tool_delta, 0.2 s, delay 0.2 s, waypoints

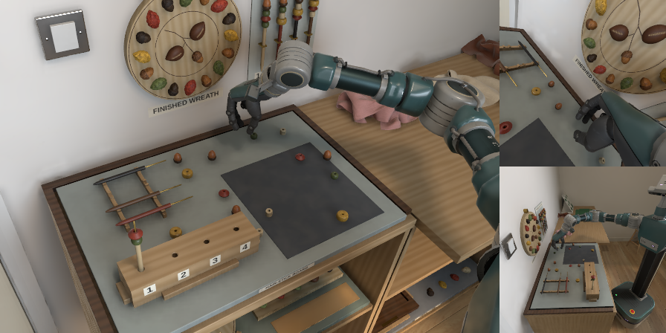R 21 668 878, 0 100 0, -77 0 64, 18, tips 14 30 124, 24 62 126, 6 63 125, -10 41 65, -22 39 59. Base. Camera 785, 3 67 74, 100 -5 0

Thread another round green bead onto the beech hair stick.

R426521543500500507504t500498500i499503500m500502500r500500501l500500500 B500501500
